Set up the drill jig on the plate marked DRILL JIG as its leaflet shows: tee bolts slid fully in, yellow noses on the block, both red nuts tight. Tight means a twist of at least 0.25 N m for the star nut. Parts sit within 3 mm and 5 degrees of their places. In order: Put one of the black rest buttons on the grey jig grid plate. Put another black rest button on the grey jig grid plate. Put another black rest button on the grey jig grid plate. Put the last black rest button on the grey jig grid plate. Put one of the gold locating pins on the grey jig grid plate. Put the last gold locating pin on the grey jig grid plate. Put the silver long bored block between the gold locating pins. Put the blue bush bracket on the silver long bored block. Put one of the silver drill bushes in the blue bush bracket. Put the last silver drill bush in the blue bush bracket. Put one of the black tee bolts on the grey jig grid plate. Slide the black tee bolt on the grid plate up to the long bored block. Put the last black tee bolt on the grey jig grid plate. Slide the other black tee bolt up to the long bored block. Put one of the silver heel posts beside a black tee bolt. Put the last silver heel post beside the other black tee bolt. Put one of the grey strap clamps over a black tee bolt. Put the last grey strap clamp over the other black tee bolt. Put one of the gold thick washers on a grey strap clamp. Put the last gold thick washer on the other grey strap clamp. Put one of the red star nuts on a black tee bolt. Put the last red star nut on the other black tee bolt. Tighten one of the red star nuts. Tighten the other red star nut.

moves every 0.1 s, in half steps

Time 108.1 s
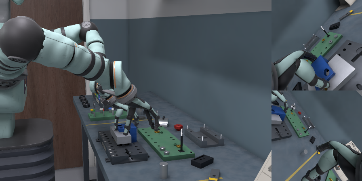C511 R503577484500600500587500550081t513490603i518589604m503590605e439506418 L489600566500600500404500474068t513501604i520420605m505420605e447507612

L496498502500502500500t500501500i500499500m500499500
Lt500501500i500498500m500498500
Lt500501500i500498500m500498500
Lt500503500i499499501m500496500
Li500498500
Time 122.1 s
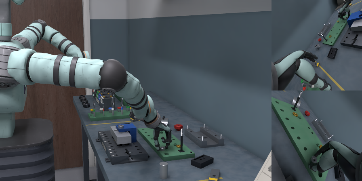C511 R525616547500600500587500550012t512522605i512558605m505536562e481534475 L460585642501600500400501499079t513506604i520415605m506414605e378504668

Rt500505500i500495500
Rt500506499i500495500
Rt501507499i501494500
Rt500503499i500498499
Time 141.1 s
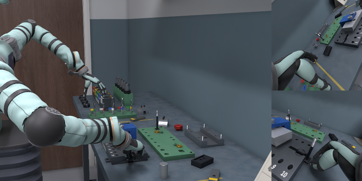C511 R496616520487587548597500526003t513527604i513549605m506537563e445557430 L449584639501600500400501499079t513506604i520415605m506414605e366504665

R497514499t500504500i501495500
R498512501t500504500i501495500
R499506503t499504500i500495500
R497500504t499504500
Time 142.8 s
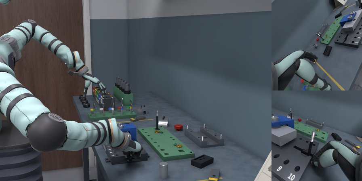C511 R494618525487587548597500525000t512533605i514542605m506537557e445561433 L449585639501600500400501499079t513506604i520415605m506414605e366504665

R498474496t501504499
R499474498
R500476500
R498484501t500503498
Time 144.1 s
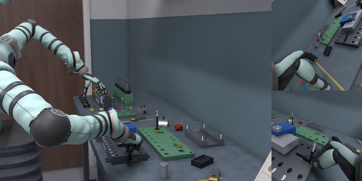C511 R494613528487587548596500526000t512533604i515542605m506537558e447559434 L449585639501600500400501499079t513506604i520415605m506414605e366504665

R490498528
R489498531
R490496532
R490496532e511510526
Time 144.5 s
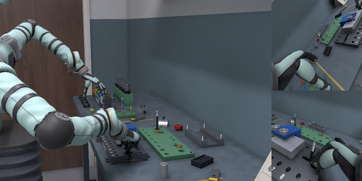C511 R492613535487587548596500526000t512533604i515542605m506537558e449563439 L449585639501600500400501499079t513506604i520415605m506414605e366504665

R489496531t501503499i501498499e510508524
R490498521
R496498509t500503499
Ri500498499
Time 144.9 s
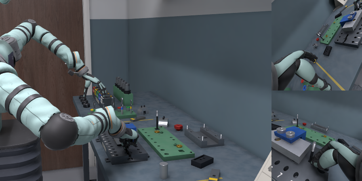C511 R491612540487587548596500526000t513532604i515541605m506537558e450564443 L449585639501600500400501499079t513506604i520415605m506414605e367504665

Rt500506498i500496498m500500499
R498494492
R500492487
R501494488i500498499m500500499
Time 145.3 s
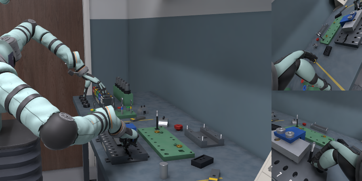C511 R491612539487587548596500526000t512532604i515539604m506537557e450563442 L449585639501600500400501499079t513506604i520415605m506414605e367504665

Rt501507499i500498499
R499498498
Rt501508498i500497499
Rt501505499i500501500m500500501
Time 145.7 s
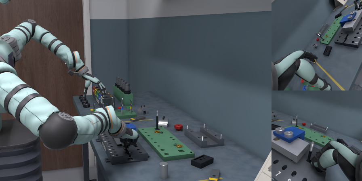C511 R491612538487587548596500526000t512532605i515539604m506537556e450563441 L449585639501600500400501499079t513506604i520415605m506414605e367504665

Rm500500502
Rm500500503
Rt501504499i500501500
Rm500500502
Rt501503499m500500502
hold
hold
hold
hold
Rt501504499
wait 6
Rt500503499
hold
Ri501501500
hold
hold
hold
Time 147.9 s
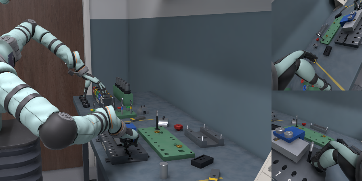C511 R491612538487587548596500526000t512532605i516541605m506537560e450563441 L449585639501600500400501499079t513506604i520415605m506414605e367504665

Rm500500499
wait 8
Lt499501500i499499500m500501500
Li497498500m499514498
Lt500502499i495498499m498539484
Lt500503499i494498499m499543468
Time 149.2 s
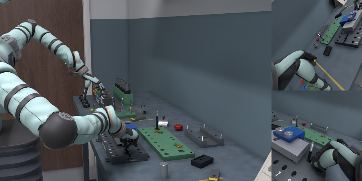C511 R491612538487587548596500526000t512532605i516541605m506537560e450563441 L449585639501600500400501499068t513508604i517413605m503442597e367504665

Lm501531465
Lm501513476
hold
Lm500502494
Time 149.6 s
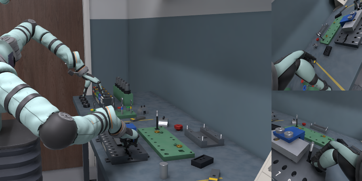C511 R491612538487587548596500526000t512532605i516541605m506537560e450563441 L449585639501600500400501499060t513510603i513413605m505463567e367504665

Lm500500495
hold
hold
hold
R497476495497498499500 L515492490493498499500t500490501i499506501
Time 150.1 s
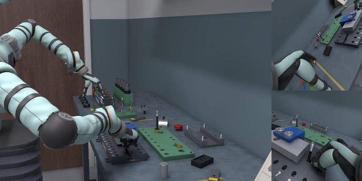C511 R491612538487587548596500526000t512532605i516541605m506537560e450563441 L449585639501600500400501499060t513510603i513413605m505463562e367504665

R497454486495496498500 L534490482484496499500t500484501i499511501
R500446462487494496500 L546488476477494499500t500485501i500512500
R501448432481490494500 L553486472472492499500t500488500i500507499
R499454415478488493500 L554486474470492498500t500487500i500507499
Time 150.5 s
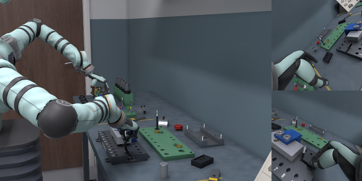C511 R492602530487591539595500531000t512532605i516541605m506537560e451552435 L459583634501599483400500495037t513494605i513426606m505463562e375503664

R497460407476488492500 L551486473470492498500t500487500i500510500
R496462405475486491500 L551486473471490497500t500489500i500512500
R497462407475486491500 L551486476471492497500t500491500i500512500
R499462406475486491500 L542490481478494496500t500500499i500503500
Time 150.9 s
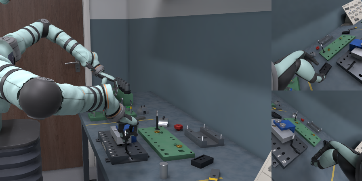C511 R491594509492597521592499540000t512532605i516541605m506537560e444536423 L471580627504592461401499488017t513481605i513438606m505463562e385504662

R499464406477486490500 L530492484485496497500t501489497i501512497m500500499
R496466410479488490500 L513494491492498497500t500498500i500504500m501500500
R496468419480490492500 L501496497t501493499i501509498
R498474436486492494500 Lt499504501i499498501m500500501
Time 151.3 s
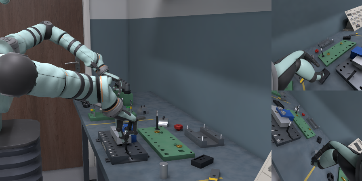C511 R492587489498600504588500548000t512532605i516541605m506537560e434522415 L475579625506589455401500487008t513475604i513446605m506463562e388506662

R498482458491494496500 Lt500497499i500503499
R498490479 Lt501488497i502511497m500500498
R499496494 Lt500499500i500501500m500500499
Lt500505502i499495502m500500501
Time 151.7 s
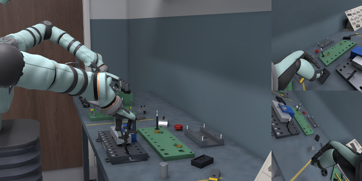C511 R492585483500600500586500551000t512532605i516541605m506537560e430518413 L475579625506589455401500487000t514469602i515453603m505463561e388506662

Lt499508502
Lm500500501
hold
hold
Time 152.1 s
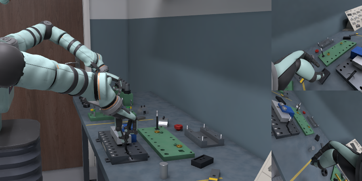C511 R492585483500600500586500551000t512532605i516541605m506537560e430518413 L475579625506589455401500487010t513476604i513445606m505463563e388506662

L496498502
hold
hold
L497496499
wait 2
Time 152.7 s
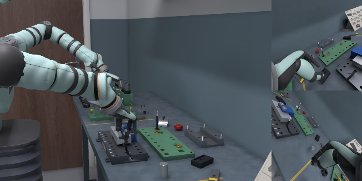C511 R492585483500600500586500551000t512532605i516541605m506537560e430518413 L475579625506589455401500486010t513477604i513445606m505463563e387506662

B506500500
B520500499
B534499499
B541499499
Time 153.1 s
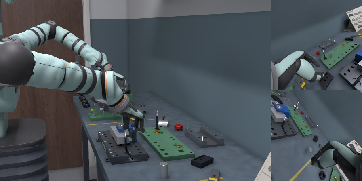C511 R500584485500600500586499550000t512532605i516541605m506537560e438519415 L484579627507589455401501487010t513477604i513445606m505463563e396506664

B541500498
B534500499
B520500500
hold
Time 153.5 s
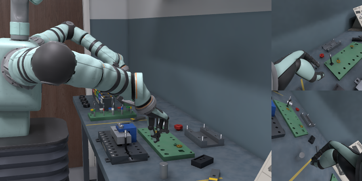C511 R516586488499600500587501550000t512532605i516541605m506537560e451518418 L500580631505589455401499487010t513477604i513445606m505463563e409505667

hold
hold
hold
hold
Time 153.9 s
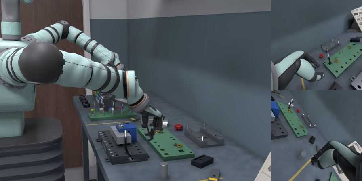C511 R512584488500600500586500550000t512532605i516541605m506537560e451518419 L496579630506589455401500487010t513477604i513445606m505463563e409506667

hold
hold
hold
hold
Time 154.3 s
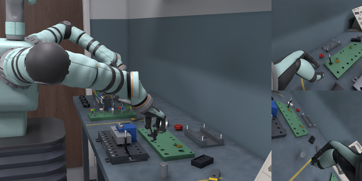C511 R513585488500600500587500550000t512532605i516541605m506537560e451518418 L497579631506589455401500487010t513477604i513445606m505463563e409506667

hold
hold
hold
hold
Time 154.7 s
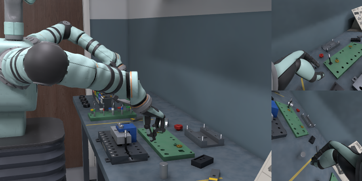C511 R513585488500600500587500550000t512532605i516541605m506537560e451519419 L497580630506589455401500487010t513477604i513445606m505463563e410506667

hold
hold
L511506490500498500500
L530520480500496500500
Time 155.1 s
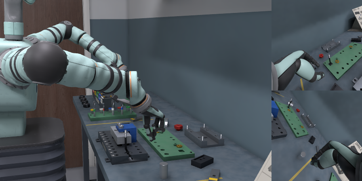C511 R513585488500600500587500550000t512532605i516541605m506537560e451518418 L499581629506589455401500486010t513477604i513445606m505463563e411506667

L551532472500494500500e570508470
L565540464500490500500e578518464
L569546460502488499500e576542468
L567548461501488497500
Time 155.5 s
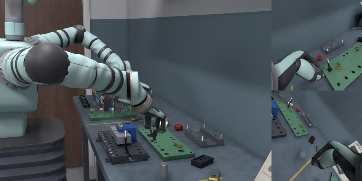C511 R513585488500600500587500550000t512532605i516541605m506537560e451519419 L514591621509589456402499479010t513477604i513445606m505463563e427511660

L558550468501490497500
L543556475501490497500
L527548486
L510536497499496498500
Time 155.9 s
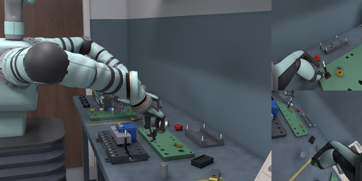C511 R513585488500600500587500550000t512532605i516541605m506537560e451518419 L522603616511589456403500474010t513477604i513445606m505463563e436524654

L501518502
L496504502
hold
hold
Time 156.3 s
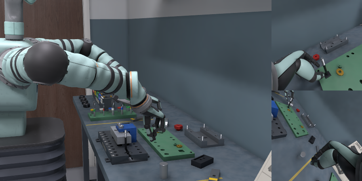C511 R513585488500600500587500550000t512532605i516541605m506537560e451518418 L522604616512589456404500474010t513477604i513445606m505463563e436527655

hold
hold
L500498500
L501498502
hold
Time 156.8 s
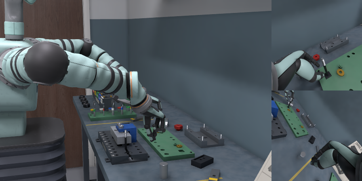C511 R513585488500600500587500550000t512532605i516541605m506537560e451518419 L523604616512589456404500474010t513477604i513445606m505463563e437527654

hold
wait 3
L499510494
L500522487502498499500
L502526486
